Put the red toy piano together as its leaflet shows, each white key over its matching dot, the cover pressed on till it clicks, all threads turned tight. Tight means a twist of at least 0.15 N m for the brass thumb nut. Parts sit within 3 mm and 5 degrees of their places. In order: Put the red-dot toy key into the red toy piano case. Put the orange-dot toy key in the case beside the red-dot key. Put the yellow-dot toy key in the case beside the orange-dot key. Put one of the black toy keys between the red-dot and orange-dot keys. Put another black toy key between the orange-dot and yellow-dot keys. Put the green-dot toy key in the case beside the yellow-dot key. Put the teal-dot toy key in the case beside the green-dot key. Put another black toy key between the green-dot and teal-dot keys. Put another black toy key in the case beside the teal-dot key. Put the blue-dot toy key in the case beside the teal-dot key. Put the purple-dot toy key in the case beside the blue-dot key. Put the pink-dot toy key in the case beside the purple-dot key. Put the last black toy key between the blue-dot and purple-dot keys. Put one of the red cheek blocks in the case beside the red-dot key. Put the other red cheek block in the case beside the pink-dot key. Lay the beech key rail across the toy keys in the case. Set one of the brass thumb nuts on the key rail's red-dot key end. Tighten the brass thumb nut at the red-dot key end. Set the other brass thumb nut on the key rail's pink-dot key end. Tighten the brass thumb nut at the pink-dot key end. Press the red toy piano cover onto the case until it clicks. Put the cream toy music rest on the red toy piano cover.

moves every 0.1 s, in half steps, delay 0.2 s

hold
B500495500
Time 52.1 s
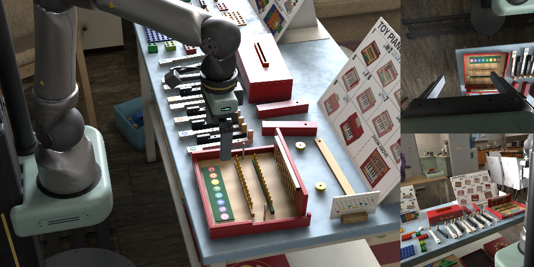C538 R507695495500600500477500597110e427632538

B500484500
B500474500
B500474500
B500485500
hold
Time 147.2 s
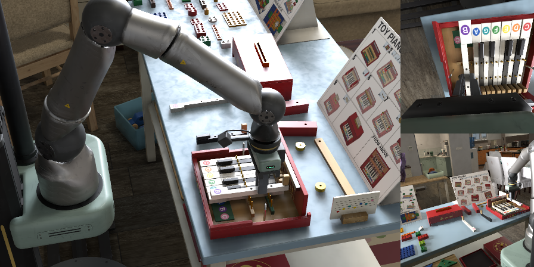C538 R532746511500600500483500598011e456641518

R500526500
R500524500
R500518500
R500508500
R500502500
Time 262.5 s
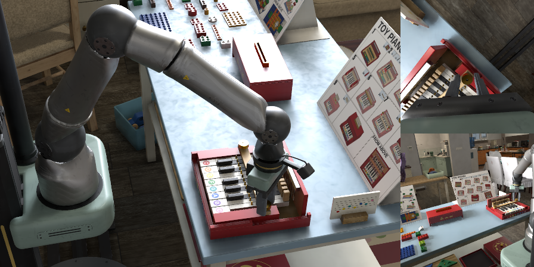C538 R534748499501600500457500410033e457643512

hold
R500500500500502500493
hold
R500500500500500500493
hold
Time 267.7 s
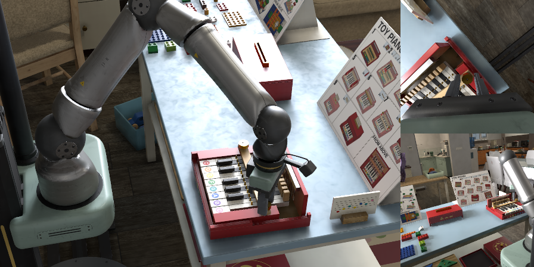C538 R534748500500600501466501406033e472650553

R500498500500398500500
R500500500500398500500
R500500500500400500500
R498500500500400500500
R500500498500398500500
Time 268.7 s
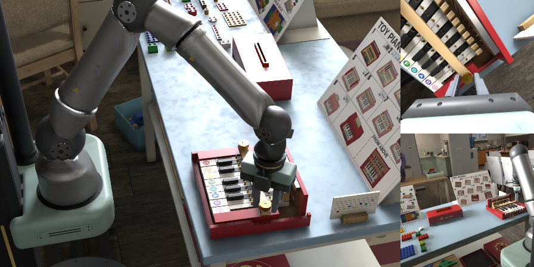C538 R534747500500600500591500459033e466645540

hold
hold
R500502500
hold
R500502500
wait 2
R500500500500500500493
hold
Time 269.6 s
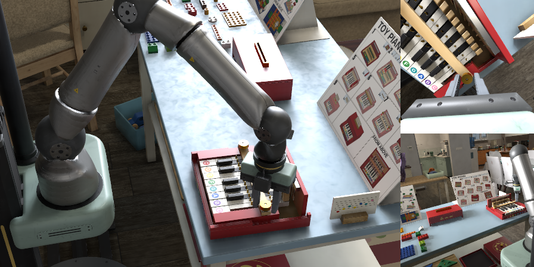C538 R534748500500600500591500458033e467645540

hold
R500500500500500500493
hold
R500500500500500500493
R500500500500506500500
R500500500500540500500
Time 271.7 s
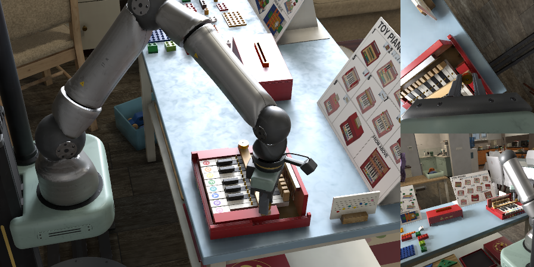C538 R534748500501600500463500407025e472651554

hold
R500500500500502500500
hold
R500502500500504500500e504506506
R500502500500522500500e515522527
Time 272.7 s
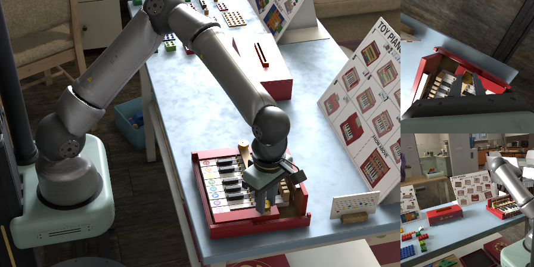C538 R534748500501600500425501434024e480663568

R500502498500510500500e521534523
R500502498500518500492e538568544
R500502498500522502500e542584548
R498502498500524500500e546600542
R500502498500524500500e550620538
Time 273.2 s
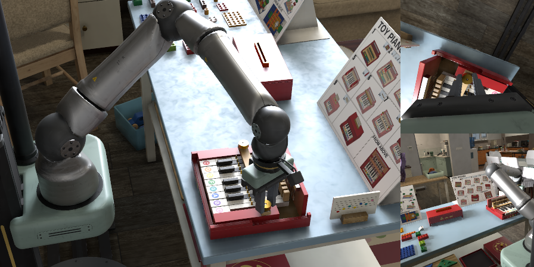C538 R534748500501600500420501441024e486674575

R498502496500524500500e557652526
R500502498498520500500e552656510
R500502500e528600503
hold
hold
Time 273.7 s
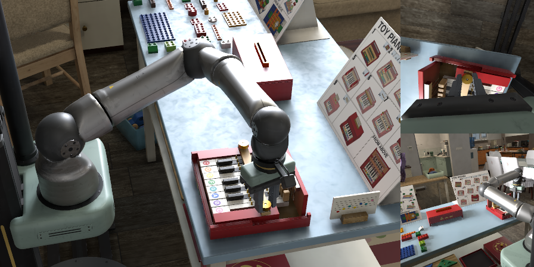C538 R534747500501600500410501456024e498707581

R502502500500502500515
hold
hold
hold
hold
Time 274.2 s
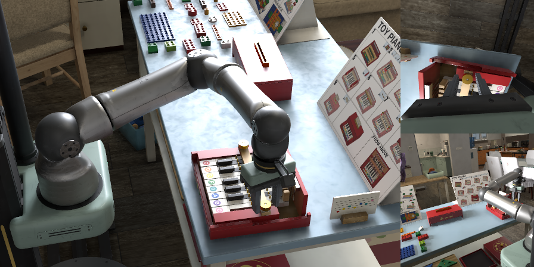C538 R534748500501600500410501456039e498708581

R498486502
R498464504500498500500
R503458532500482500500e477456519
R505466570500462500500e458452546
R504478594500450500500
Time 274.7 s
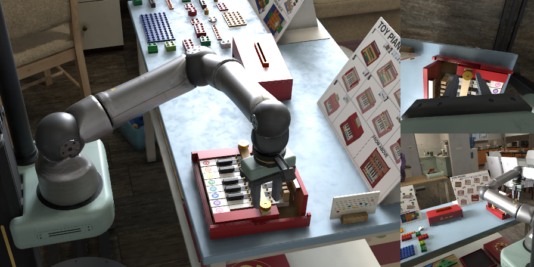C538 R535742503501600500412501452039e496703582

R504490602500446500500
R505494606500444500500e443492566
R505496606500444500500e445500560
R506496604500444502500e446498554
R506494604500444502500e444492548
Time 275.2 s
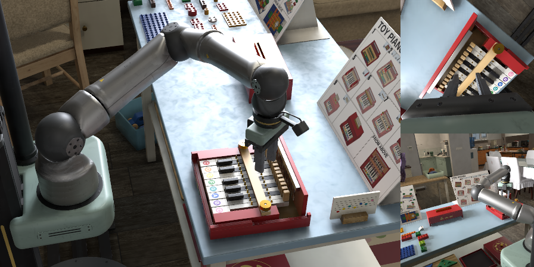C538 R536738528501600500443501418039e483698597

R505496606500444500500e436470539
R505496606500444500500e435462533
R506494604500444500500e443472528
R508496604500446500500e451488526
R505496606502444500500e459496522
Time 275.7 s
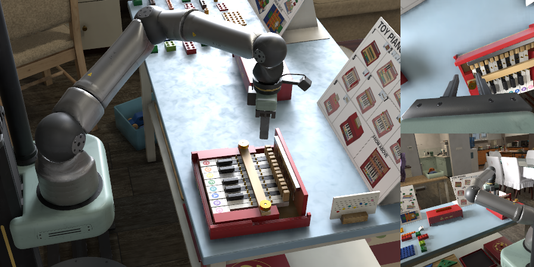C538 R537737560500600500500500400039e463692611

R505496606502444500500e461498520
R505496606500444500500e465496517
R506496604500444500500e472492511
R506496604500444500500e478496509
R505496606502444500500e484500507
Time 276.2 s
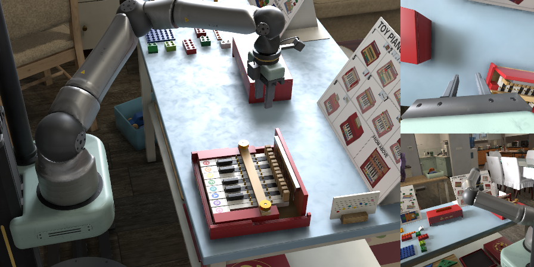C538 R539736590500600500552500415039e453691616

R505496606502446500500e490500504
R506496604500444500500e496500502
R506496604500444500500e502502500
R508496604502444498500e510504498
R508496604502444500500
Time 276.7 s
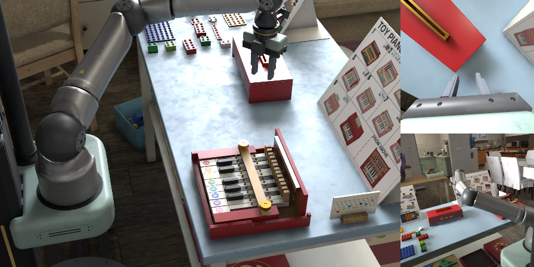C538 R540735619500600499589500454039e451691617

R506496604500446500500
R508500600502448500500
R506504596502450500500
R505512570502462500500
R502518540502478500500
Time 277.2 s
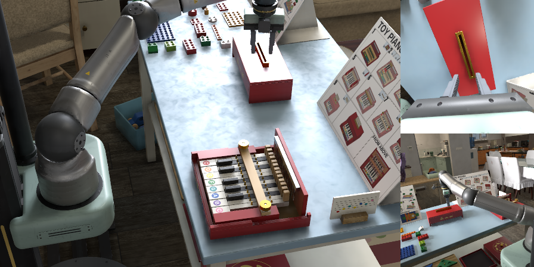C538 R542734648500600499600500505039e460693613

R503516516
R504506504502498498500
hold
R500500498500500500500
hold
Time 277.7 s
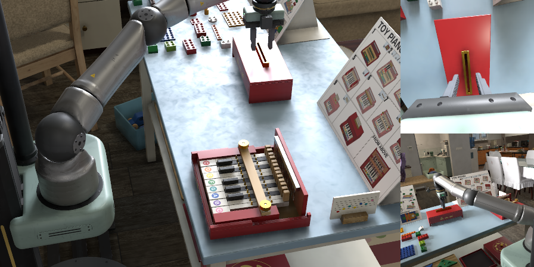C538 R542737653501600500599499515039e463695613

R500500500
hold
hold
R500500500500500500497
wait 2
R500510500e500512506
R502526498
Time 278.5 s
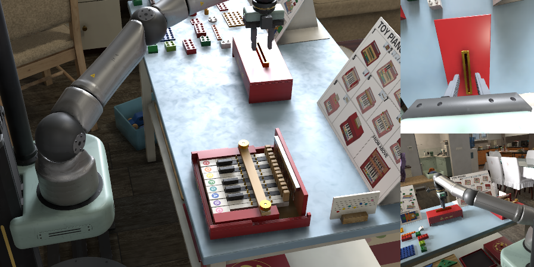C538 R542737653500600500599500515036e463695613

R502532500
R500526500
R500518500
hold
hold
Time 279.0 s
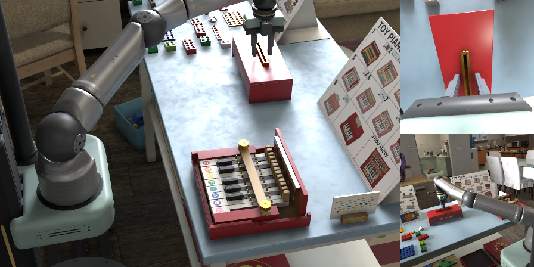C538 R542743653500600500599500515036e462699615

R500500500500500500464
hold
hold
hold
R500498500
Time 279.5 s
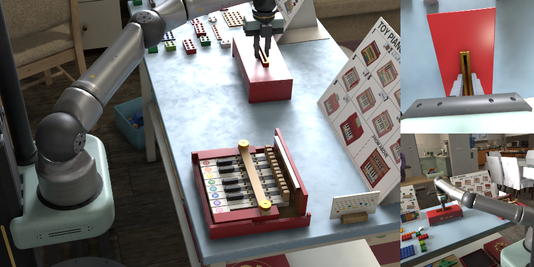C538 R542744653500600500599500515017e462699615

R500486500
R500466500
R500436496
R500410492
R503408470
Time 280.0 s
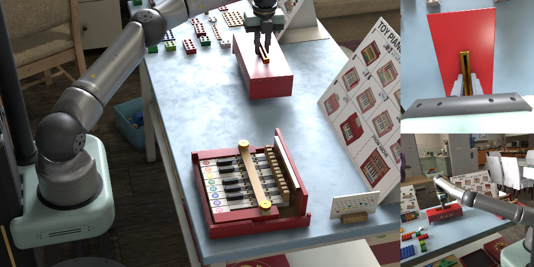C538 R543736653500600500599500515017e463696612

R506424442e499464486
R507450420500500502500
R508474408e470462497
R508488400500498500500e470460497
R508492398
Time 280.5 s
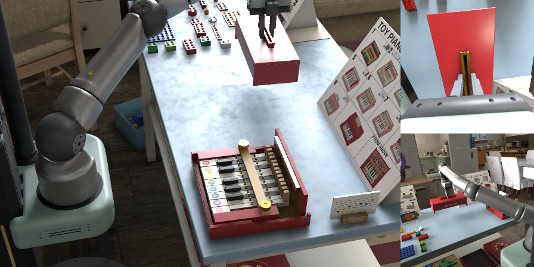C538 R544719636500600500599500515017e462685608

R510494398
R510496398498500500500
R510494398e501484488
R510494398e507488486
R510494398e511484482
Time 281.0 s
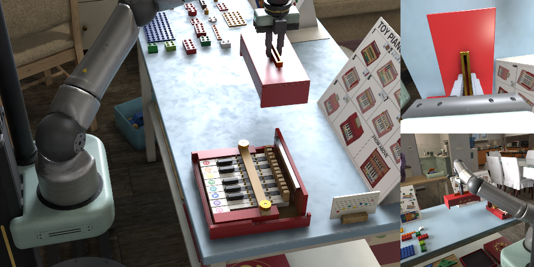C538 R547718611500600500599500517017e458678607

R510494400e515484479
R510494398500498500500e519486475
R510494398
R510494398
R510494400
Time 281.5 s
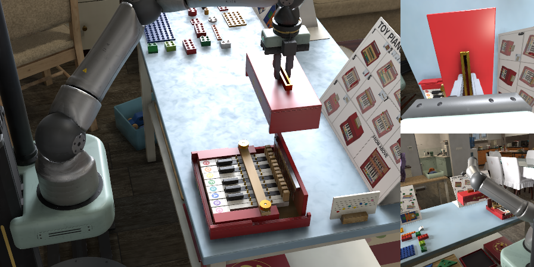C538 R550717579500600501598500518017e463673599

R510492400e529492467
R510494400e533496467
R510496400498500500500e534494461
R508494398e534492455
R508498404500498500500e534494453
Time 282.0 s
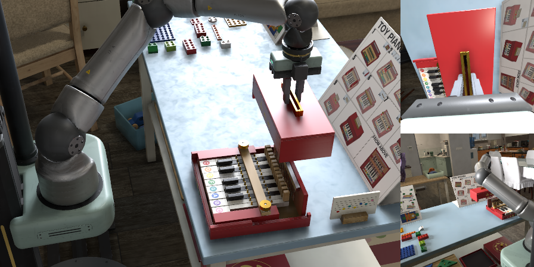C538 R553716554500600500598500518017e470671592

R508502410e534498455
R507510436
R504516464
R503512486
hold
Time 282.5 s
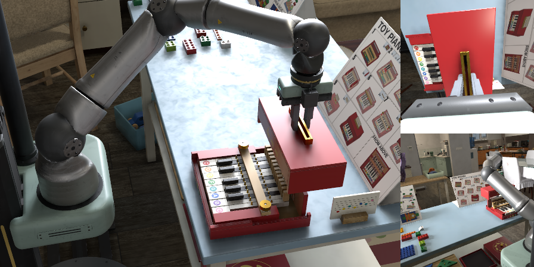C538 R555718531500600500598500519017e479670580

hold
hold
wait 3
R482498497
R466500495
R452498492
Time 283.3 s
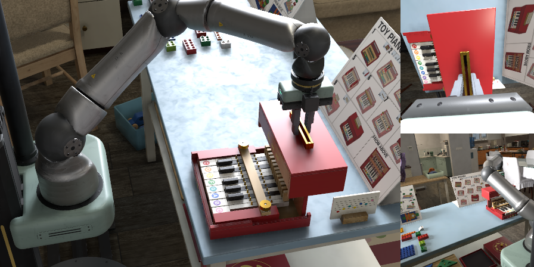C538 R555718531500600500598500519017e478670580

R444500492
R440498491500502502500e467486523
R444502490
R464512492
R482522497
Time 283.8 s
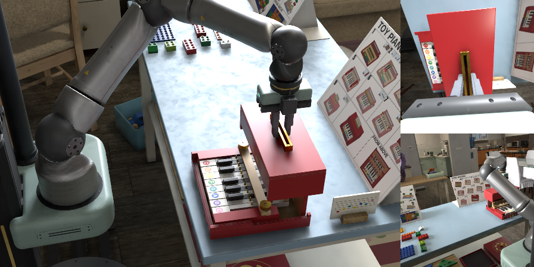C538 R540719528500600500598500518017e469665586

R492536500500500496500
R494542500500500492500
R496540500500500492500
R500536500500500494500e501512512
R500528498
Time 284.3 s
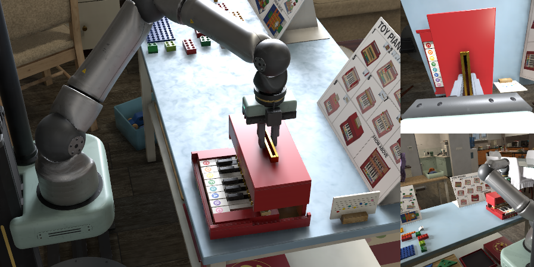C538 R536728528504600500598496518017e467665589

R500520500
R496510500
R496504500
R494500500
R494498500
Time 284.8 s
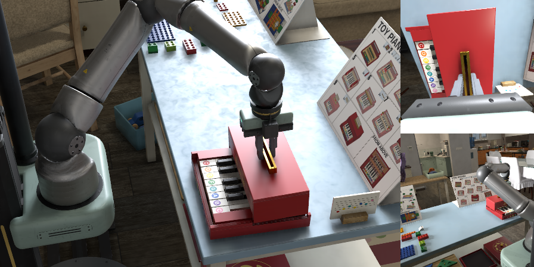C538 R536734528506600501598494518017e468667590

R498498500500500504500
R500502500500500508500
R502504500500500510500
R502502500498500510500
R504502500
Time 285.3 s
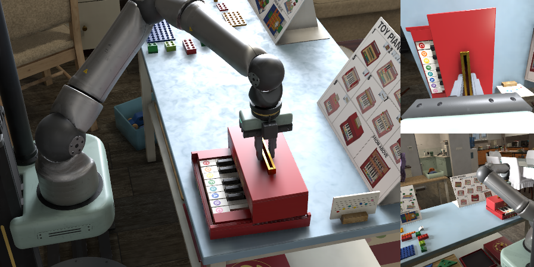C538 R536734528504600500598496518017e468667590

R502500500
hold
hold
R502502500
R502508500
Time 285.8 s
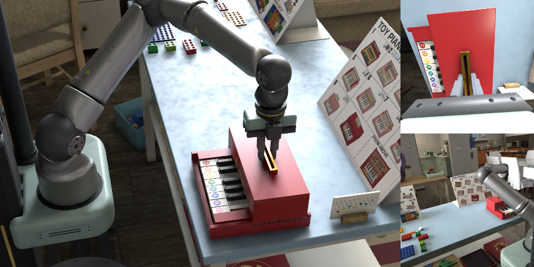C538 R536735528500600499598500518017e470669589

R500510500
R500512500
R500518500
R500520500
hold
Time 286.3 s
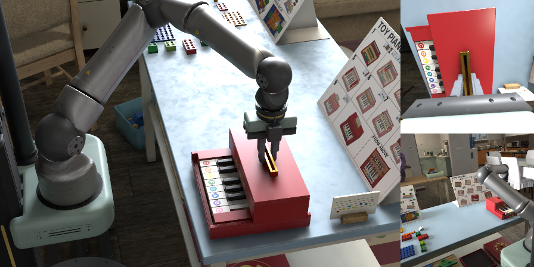C538 R537736528500600500598500518017e471669589

hold
R498512500
R498504500
R498498500
R498492500
R498490500
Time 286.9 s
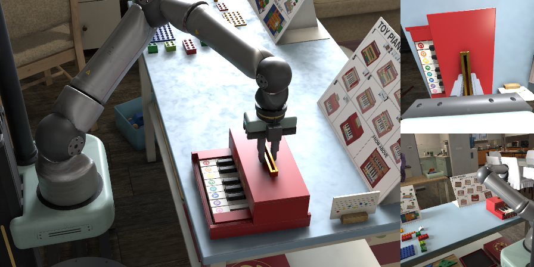C538 R537736528500600500598500518017e471669589

hold
hold
R498492500500500500517
hold
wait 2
R500490500e502504502
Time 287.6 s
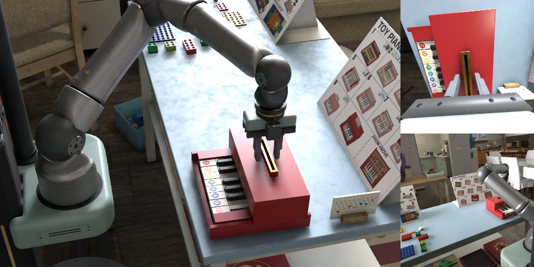C538 R536735528500600500598500518034e470668589

R502470500
R518458493500484500500
R547458480500456500500
R573478467500432500500e547494436
R586504462500420500500e561512431
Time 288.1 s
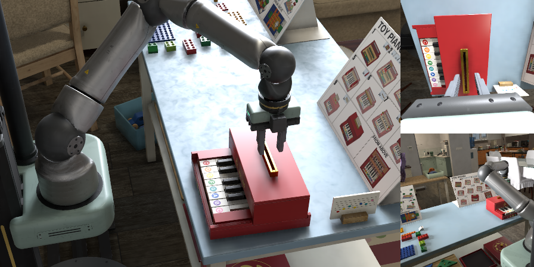C538 R542727526500600500594500533034e472666584

R594522460500416500500e565522425
R594526460500414500500e565528423
R594526460500414498500e563536421
R594528460500414498500e562546415
R590530460500416498500e560554411
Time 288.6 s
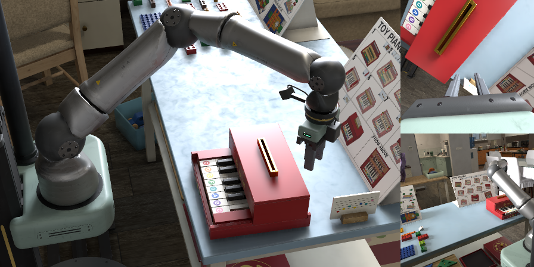C538 R564731516499600500549501587034e486670567

R586532464500422498500e556560406
R565532473500442498500e541554424
R535534485500468498500e524536461
R512524495500486498500e512518491
R504512498
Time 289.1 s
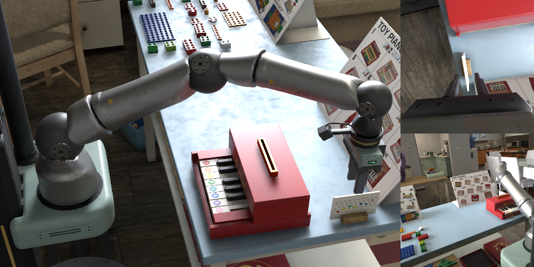C538 R585740507500600500483500598034e502687542

hold
hold
hold
hold
R502516500502502502500
R502532498
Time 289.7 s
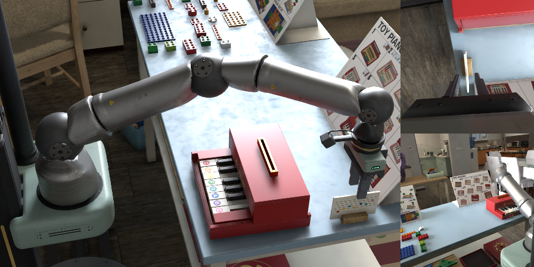C538 R586741506501600500481500598034e503687543

R500536498
R500528500
R500518500
hold
hold
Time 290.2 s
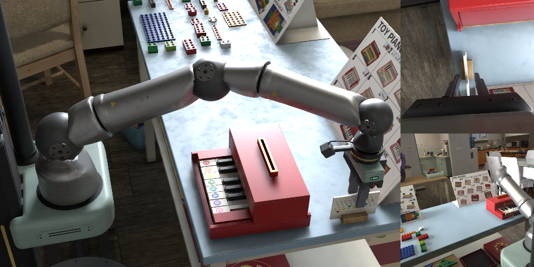C538 R586749506500600501482499598034e504690543

hold
R500500500500500500466
hold
hold
hold
R500496500
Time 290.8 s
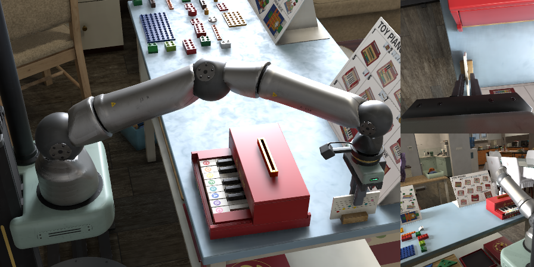C538 R586749506500600501482499598004e504690543

R500478500
R500456500
R496430502500504500500
R488410505500510500500
R467410515500530500500
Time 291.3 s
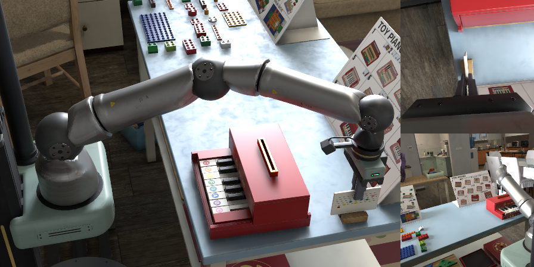C538 R586742506500600501482499598004e503687541

R445424524500550500500e462440556
R426446535500566500500e450438584
R414466538500578502500e440440592
R408476540500584502500e436448589
R406480540500586502500e434458585
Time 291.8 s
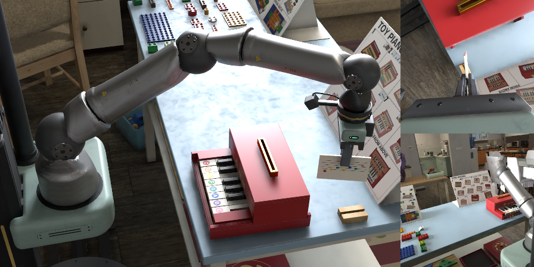C538 R575723511501600501518499598004e494674552

R406482540500586502500e434468581
R408484538500584502500e435476575
R414486538500580502500e437484569
R423492533500570502500e447494562
R447506522498548502500
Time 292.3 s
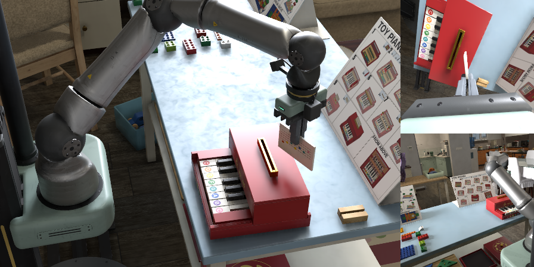C538 R547716523501600501588499548004e472662579

R474516511498524502500
R492514504500510502500
hold
hold
hold
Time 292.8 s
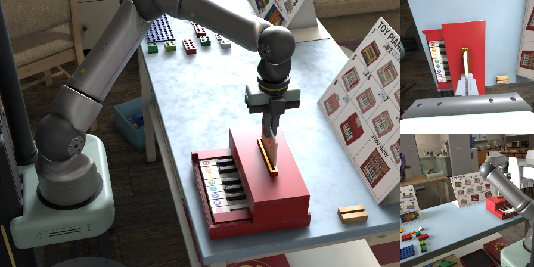C538 R537718527500600500598500518004e467662585

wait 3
R500504502
R500508504
R500512502
R498514500
R500516500
